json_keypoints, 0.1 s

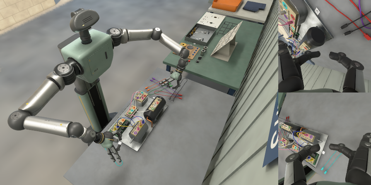R 521 -322 250, 40 49 -77, 42 -85 -32, 22, tips 0 -21 129, 23 101 131, 0 19 130, -23 103 129. L 544 321 147, -7 -61 -79, 68 55 -48, 21, tips 0 21 129, 23 -102 130, 0 -18 131, -23 -103 129. Base. Camera 905 -640 1247, -38 54 -75, 84 55 -4
{"right": {"points": [472.5, -381.0, 342.1, 512.3, -304.3, 256.3, 530.0, -339.7, 242.9], "thumb": [0.0, -20.6, 129.3], "index": [23.0, 101.0, 130.7], "middle": [0.0, 18.8, 130.5], "ring": [-23.0, 102.6, 128.6]}, "left": {"points": [551.9, 394.6, 241.8, 557.7, 332.6, 137.2, 529.6, 309.9, 157.2], "thumb": [0.0, 20.5, 128.6], "index": [23.0, -101.7, 130.1], "middle": [0.0, -18.4, 130.9], "ring": [-23.0, -102.7, 129.2]}, "base": [0.0, 0.0, 0.000]}

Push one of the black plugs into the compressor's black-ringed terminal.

{"right": {"points": [472.4, -381.2, 341.6, 512.2, -304.5, 255.8, 529.7, -339.7, 242.6], "thumb": [0.0, -20.0, 129.3], "index": [23.0, 103.6, 128.2], "middle": [0.0, 18.9, 130.3], "ring": [-23.0, 103.0, 128.2]}, "left": {"points": [565.8, 394.4, 220.7, 575.3, 334.4, 115.1, 540.4, 318.1, 129.3], "thumb": [0.0, 20.4, 128.7], "index": [23.0, -102.0, 129.8], "middle": [0.0, -18.8, 131.1], "ring": [-23.0, -102.7, 129.3]}, "base": [0.0, 0.1, 0.000]}
